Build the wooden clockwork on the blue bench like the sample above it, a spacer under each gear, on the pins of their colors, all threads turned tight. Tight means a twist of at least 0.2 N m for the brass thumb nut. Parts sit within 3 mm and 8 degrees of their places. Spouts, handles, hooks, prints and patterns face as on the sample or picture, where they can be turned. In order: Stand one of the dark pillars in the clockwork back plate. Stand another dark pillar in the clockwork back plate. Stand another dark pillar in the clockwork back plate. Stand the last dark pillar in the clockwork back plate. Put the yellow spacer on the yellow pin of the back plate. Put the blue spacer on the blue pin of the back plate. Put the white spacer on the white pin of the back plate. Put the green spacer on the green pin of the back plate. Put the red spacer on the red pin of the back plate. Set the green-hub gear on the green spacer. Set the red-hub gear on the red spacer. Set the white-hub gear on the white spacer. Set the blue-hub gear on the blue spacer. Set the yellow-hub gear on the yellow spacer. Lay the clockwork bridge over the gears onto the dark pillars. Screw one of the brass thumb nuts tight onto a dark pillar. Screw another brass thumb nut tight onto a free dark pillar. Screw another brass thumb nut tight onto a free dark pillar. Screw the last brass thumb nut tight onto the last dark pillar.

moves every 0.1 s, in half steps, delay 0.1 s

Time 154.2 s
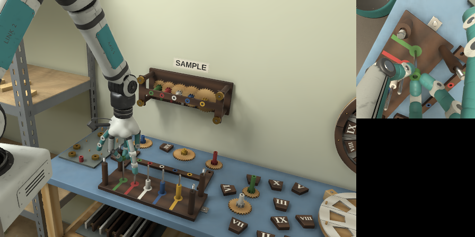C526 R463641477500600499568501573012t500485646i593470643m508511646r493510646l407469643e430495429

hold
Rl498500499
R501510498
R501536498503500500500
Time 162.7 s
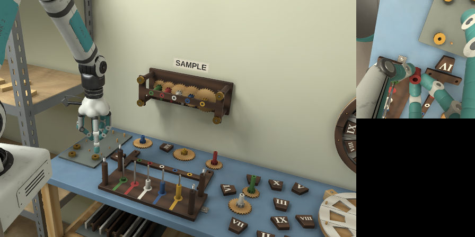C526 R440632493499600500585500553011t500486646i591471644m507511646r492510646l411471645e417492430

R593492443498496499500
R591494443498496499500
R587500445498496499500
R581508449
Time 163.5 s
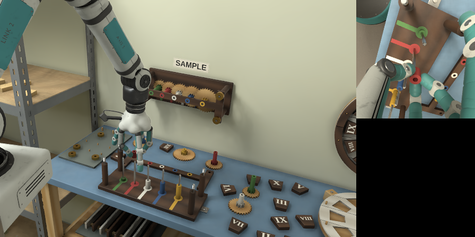C526 R474635472499600499582501557011t500486646i589471645m508511646r492511646l411471645e432493424

R498498499500498500500
hold
hold
hold
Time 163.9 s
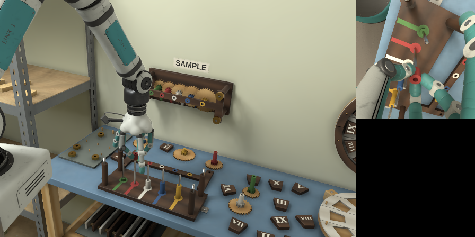C526 R474635472499600499582501558011t500486646i589471645m508511646r492511646l411471645e433494424

hold
R497498498
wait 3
R500500497
R499504494
R499508494
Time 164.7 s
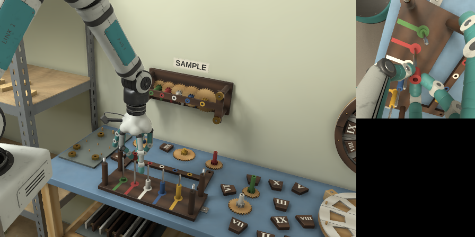C526 R474635472499600499582501558011t500486646i589471645m508511646r492511646l411471645e432494424

R500510497
R498510499
R500510497
R500510497
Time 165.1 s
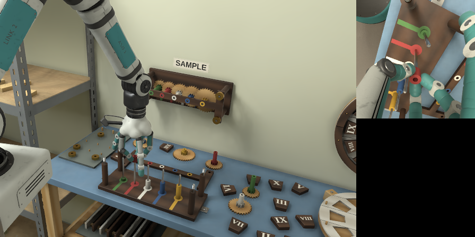C526 R474638472499600499582501558011t500486646i589471645m508511646r492511646l411471645e433495425

hold
hold
R500526497501500498500
R500556497
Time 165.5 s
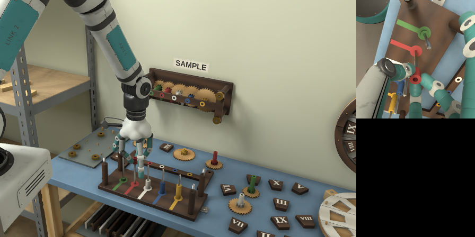C526 R474639472499600499582501558011t500486646i589471645m508511646r492511646l411471645e434495426

R500574500t500511494r504493496
R501576498
R500562497503500500500
R500542497t500508496m496495497r503494497
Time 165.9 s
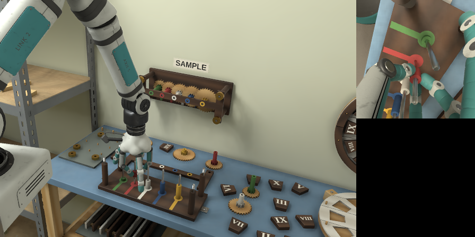C526 R474654472499600499582501558011t500486646i589471645m508511646r492511646l411471645e441504433

R500520497t500503499m499498499r501498499
R500506500t500499500m501500500r500501500
Rm500501500
R500498497m501501500r499501500
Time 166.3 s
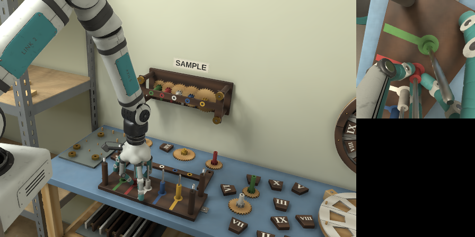C526 R474660472500600500582500558013t500485647i589471645m508511647r492511647l411471645e443507436

Rt500499500
Rt500497500m502503500r498502500
Rt500494500i508497496m504505500r497505500l492497496
Ri515495491r497505500l487496492
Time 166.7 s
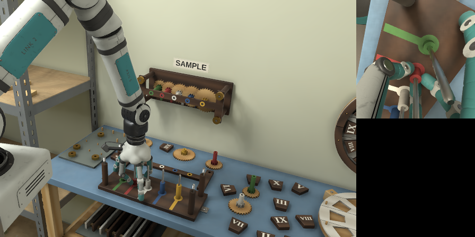C526 R474660472500600500582500558016t500483646i589471645m509512647r491512647l411471645e443507436

Rt500498500i515495491l487496492
R498494499i513496491m501501500r499501500l487496491
R498472499t500501500i510497492l489497492
R498448499i507498494l491497493
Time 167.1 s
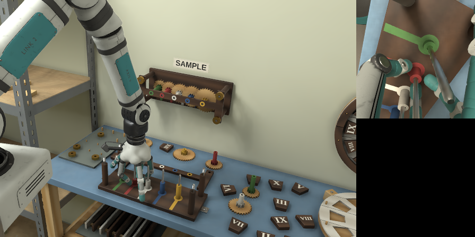C526 R474660472500600500582500558026t500479646i605466636m513517647r488517646l397466637e443507436

R501422498
R504404498i502499498l497499497
R517400498
R540410497
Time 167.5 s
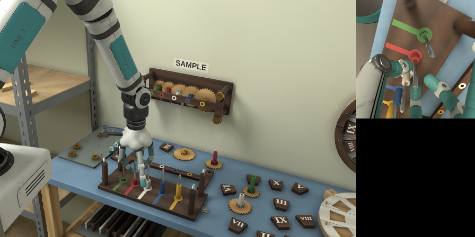C526 R474644472500600501582500558026t500479646i612464630m513517647r488517646l388464630e436497428

R570440498500498500500
R592472497500496497500
R604496496500496497500
R604510496501496498500
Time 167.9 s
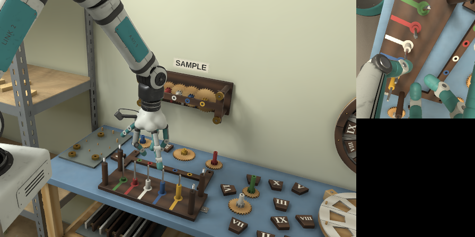C526 R488630472501600501581499559026t500479646i612464630m513517647r488517646l387463629e437495422

R604516496501496498500
R604514496500496497500
R602512494501496496500
R602512494501496496500
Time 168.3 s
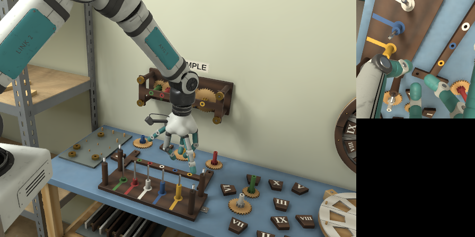C526 R512633471501600501579499562026t500479646i612464630m513517647r488517646l387463629e450504424

R603510493501496496500
R604508496502496497500
R604508496502496497500
R604508496501496496500
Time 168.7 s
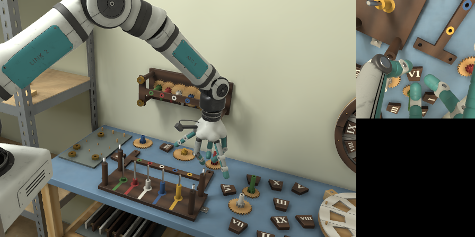C526 R535636470503600502577497564026t500479646i612464630m513517647r488517646l387463629e462516425

R602506494501496496500
R599506495501496496500
R587512498501496496500
R574518498
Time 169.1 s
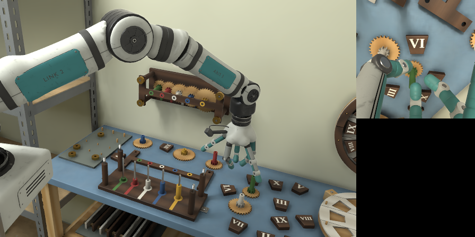C526 R559638470504600502574495567026t500479646i612464630m513517647r488517646l387463629e473534425

R558522499502498497500
R537528498
R518526496
R506512499500500497500
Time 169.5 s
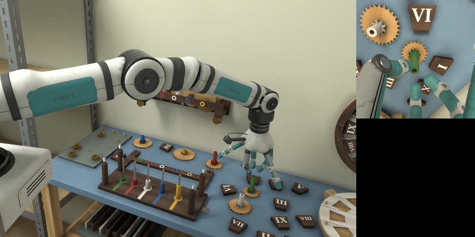C526 R572644469505600503573494568026t500479646i612464630m513517647r488517646l387463629e480555425

R500500500
hold
hold
hold
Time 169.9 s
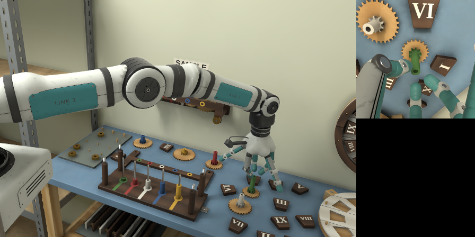C526 R573646469506600503573494568026t500479646i612464630m513517647r488517646l387463629e480558425

hold
R497496498
hold
R496496499
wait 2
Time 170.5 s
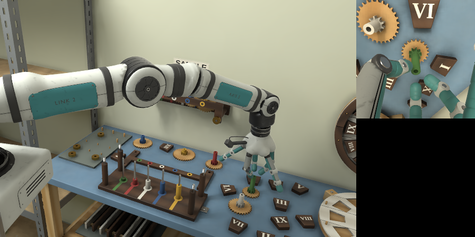C526 R573646469506600503573494568026t500479646i612464630m513517647r488517646l387463629e480557425

R500510497
R500522497
R500524497
R498518499t500501500m499499500r501499500
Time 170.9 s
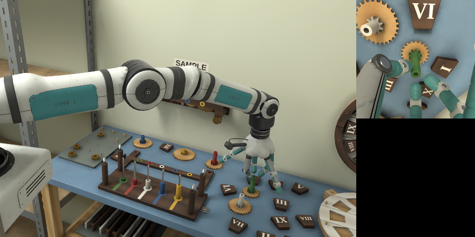C526 R573649469506600503573494568026t500479646i612464630m513517647r488517646l387463629e480560425

R498510499t500505500m497496500r503496500
R498504499
Rt500505500m497496500r503496500
Rt500505500m497496500r503496500
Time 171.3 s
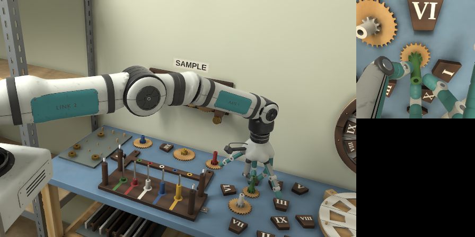C526 R573652470506600503573494568019t500483646i612464630m511514647r490514647l387463629e480563425

R497496498t500505500m497496500r503496500
Rt500503500m496495500r503496500
Rt500503498m497497498r502497498
R497496498t500510494i497501503m494492494r505493494l504501504
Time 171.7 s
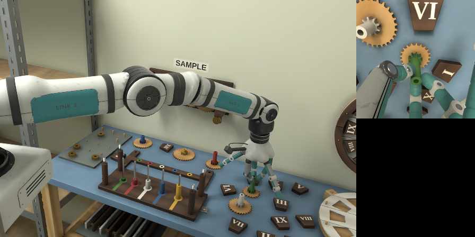C526 R573652469506600503573494568012t500486647i612464630m509511648r492511648l387463629e480563425

R497486498t500516489i494502505m491488490r508489491l506502505
R497476498t500517489i494502505m491487490r509488491l506502505
R494474498i494502505m491488491l506502505
R494478498i494502505l506502505
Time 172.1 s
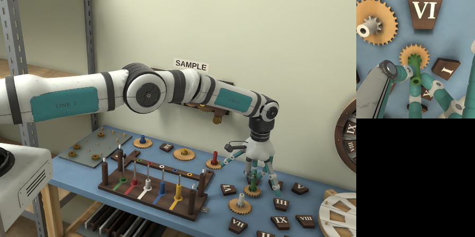C526 R573650469506600503573493568009t500488646i607465634m508510647r492510646l393465634e480560425

R497486498i494502505l506502505
Ri494502504l506502504
Ri497501502l505502504
hold
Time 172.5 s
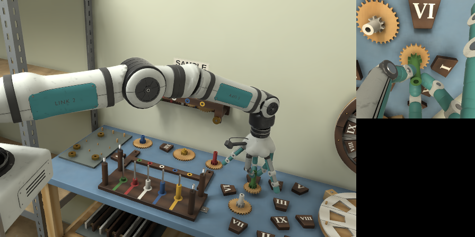C526 R573647469506600503573494568009t500488646i601467639m508510647r492510646l399467639e480558425

R496492499i497501502r510489492l503501502
R494474498l499500499
R490450500
R473432499500498500500l501500500
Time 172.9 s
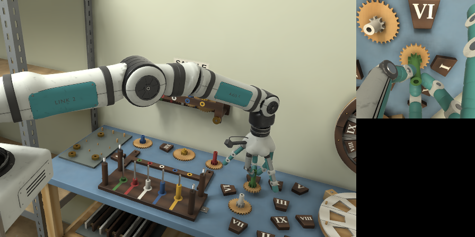C526 R573645469506600503573493568009t500488646i597468641m508510647r492510646l403469642e480555425

R452424501502496501500l503501502
R430436502502496501500l504501502
R413456502499496502500l504501502
R402474504499494502500
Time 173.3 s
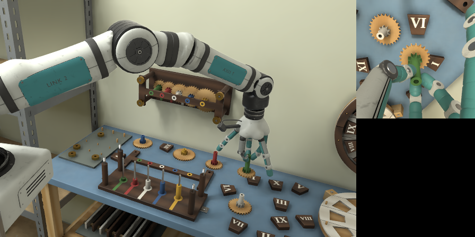C526 R563631470506600504572493569009t500488646i596469642m508510647r493510646l404469642e474534424

R398484506500494503500l503501501
R396490504500494503500
R396490504500494503500l503501501
R396490504500494503500
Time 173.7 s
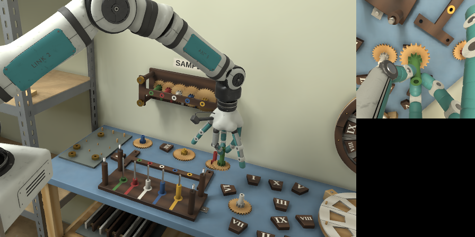C526 R542627471505600504569493572009t500488646i596469642m508510647r493510646l408470644e462514423

R396488504499496502500
R396488504499496502500
R396488504500494503500
R396490504499494504500
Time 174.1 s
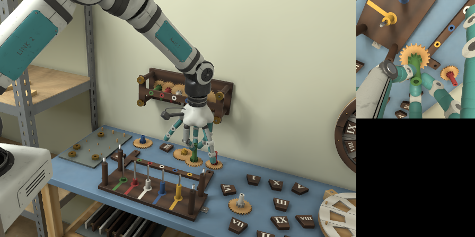C526 R519625473505600504566494575009t500488646i596469642m508510647r493510646l410471645e449502422

R398490506500494503500
R398490506500494503500
R399488504500494503500
R399488504500494503500
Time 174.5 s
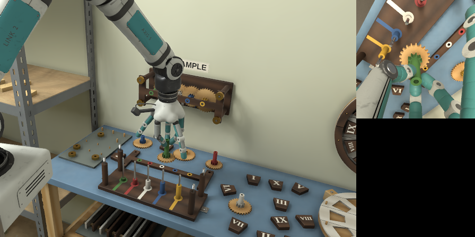C526 R496623474503600504562495578009t500488646i596469642m508510647r493510646l410471645e437494420

R399490504500494503500
R401494505500494503500
R409498504
R432506501500496503500
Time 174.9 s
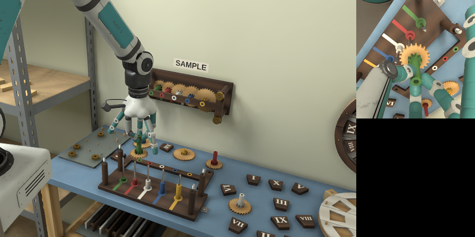C526 R474621475502600505559495581009t500488646i596469642m508510647r493510646l410471645e425488416

R457512500
R480510500
hold
hold
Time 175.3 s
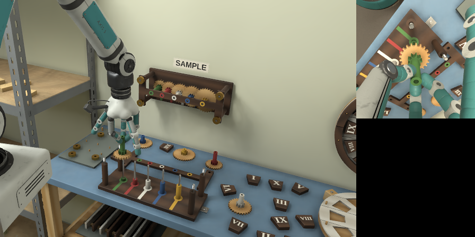C526 R463623476501600505557496582009t500488646i596469642m508510647r493510646l410471645e422487416

R501498498
hold
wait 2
R502500497
hold
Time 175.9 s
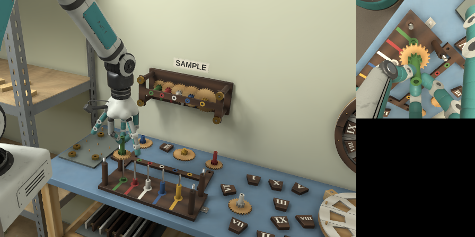C526 R463623476500600505557496582009t500488646i596469642m508510647r493510646l410471645e422487416

hold
Rt500515491m490487490r510489491l501500501
hold
R500500500
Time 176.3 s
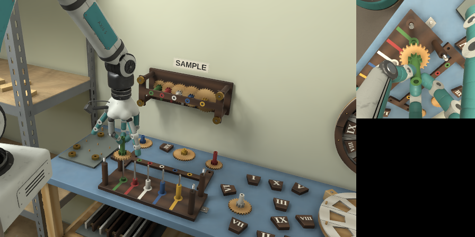C526 R463624476500600505557496582009t500488646i596469642m508510647r493510646l410471645e422487416

R502504501
R503506500
R501508498
R501510498
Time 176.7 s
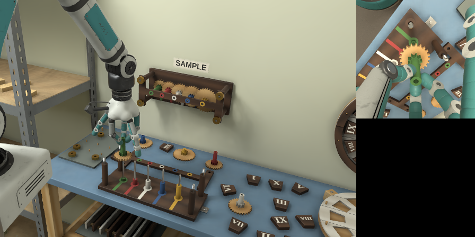C526 R463625476500600505557496582009t500488646i596469642m508510646r493510646l411471645e422487417

R500510497
R500510497
R500506497
hold
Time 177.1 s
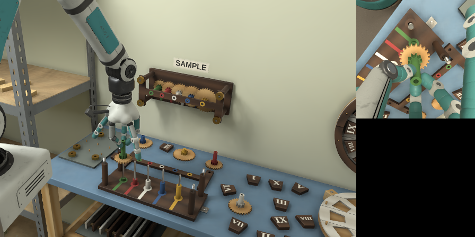C526 R463627476500600505557496582009t500488646i596469642m508510646r493510646l411471645e424488419

hold
R498522499498500499500
R498548499
R500564500
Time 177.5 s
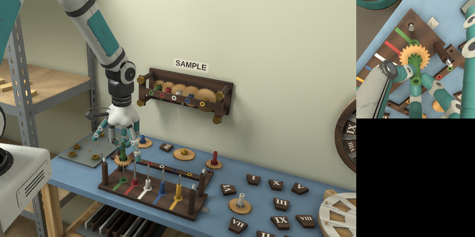C526 R463631476501600504557496582009t500488646i596469642m508510646r493510646l411471645e425489420

R501568498
R500554497
R500534497t500512493m493490493r507492494
R500516497t500504498m497497498r503497498
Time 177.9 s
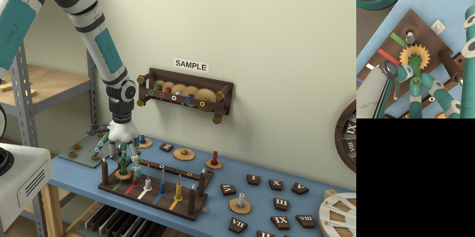C526 R463644476501600504557497582009t500488646i596469642m508510646r493510646l411471645e430495429

R500506497t500499500m500501500r500501500
hold
R501496498m500501500r500501500
Rt500499499m500500499r500501499
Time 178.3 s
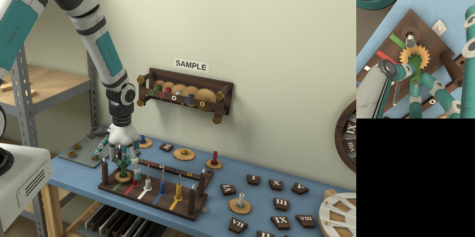C526 R463646476501600504557496582013t500486647i596469642m509512647r492511647l411471645e432497430

Rt500497499m502502499r498502499
Rt500493500i505498496m504506500r496505500l492498496
Ri509497493m503505500l487496492
Rt500497501i510497492l486495491
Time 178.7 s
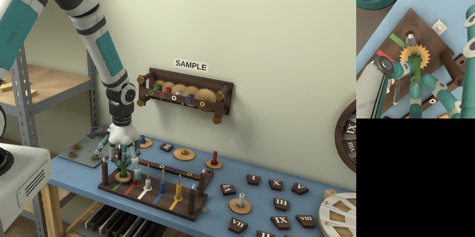C526 R463646476501600504557496582021t500481646i598468641m511515646r489514646l407470644e431497430

R498494499i511496491l487496491
R500476500503494500500l489497492
R504454498504488501500i506498496l492497493
R515432496509480502500
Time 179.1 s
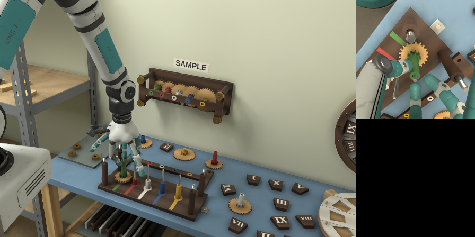C526 R463642477501600505555495584026t500479647i610464631m512517646r488517646l391465633e430495429

R528420499513472502500i501500499l497499497
R549426502513470502500
R569442505514470501500i502500498
R585462507516468499500i504499496
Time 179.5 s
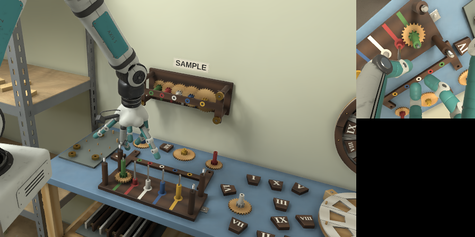C526 R472626477498599514537488592026t500479647i610464632m512517646r488517646l388463629e427489418

R595478507516468499500i504499496
R598494506515470496500
R598506506515470496500
R595520507516468495500
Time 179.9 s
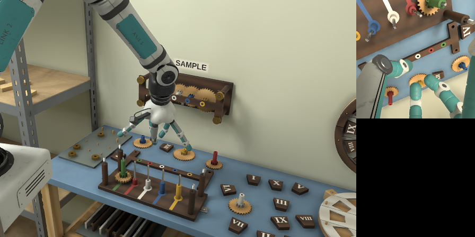C526 R493623479494597525514476596026t500479647i611464631m512517646r488517646l388463629e436492417

R592532507518468493500
R586544505518470493500
R584552506518472493500
R579558505519472492500
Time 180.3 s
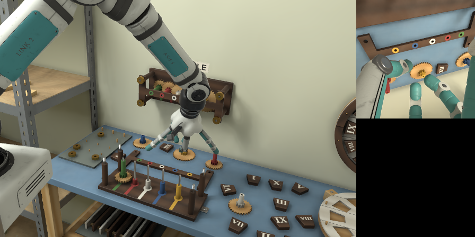C526 R513631482490593535490464593026t500479647i611464631m512517646r488517646l388464629e452503419

R575560507517472490500
R574558516517474490500
R573554526517476490500
R570544543514480491500
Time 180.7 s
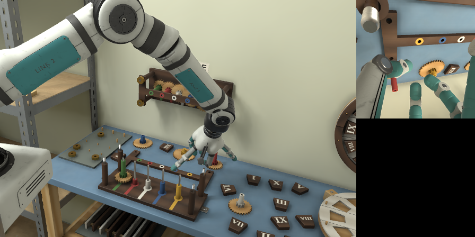C526 R531644485486588545469453583026t500479647i611464631m512517646r488517646l388464629e468521421

R564532561512484491500
R552518574509490492500
R540506576506494495500
R527498561504496498500
